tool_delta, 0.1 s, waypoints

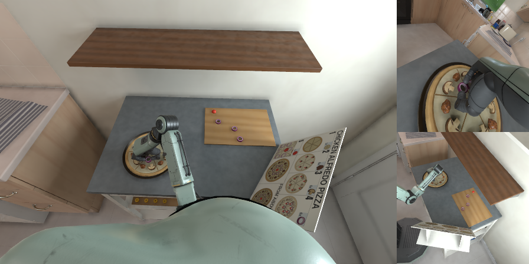R -238 750 388, 1 100 0, -100 1 -9, 12, tips 22 34 129, 23 78 130, 8 53 81, -13 50 71. Base. Head 26 54. Camera 772, 0 81 59, 100 0 0

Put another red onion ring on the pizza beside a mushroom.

R500500510499500500501t500499500i500501500m500500500r500499500 B501500500 E498500
